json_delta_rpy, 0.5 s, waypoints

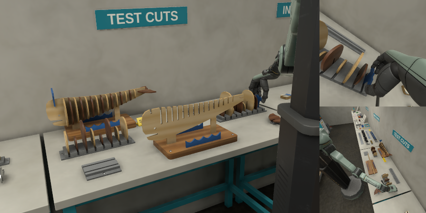R 838 -148 873, 8 3 -100, 94 34 8, 55, tips 19 19 148, 27 100 150, 6 87 149, -16 89 146. Base. Camera -574 341 1307, 95 2 -31, 1 -100 -5

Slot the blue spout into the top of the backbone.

{"arm": {"position": {"x": -0.7, "y": 0.5, "z": 32.1}, "grip": 0.34, "thumb": {"thumb_x": 3.0, "thumb_y": 17.1, "thumb_z": -3.0}, "index": {"index_x": -0.2, "index_y": -17.9, "index_z": -2.0}, "middle": {"middle_x": 0.0, "middle_y": -1.0, "middle_z": 0.0}, "ring": {"ring_x": 0.0, "ring_y": -0.3, "ring_z": 0.0}}}
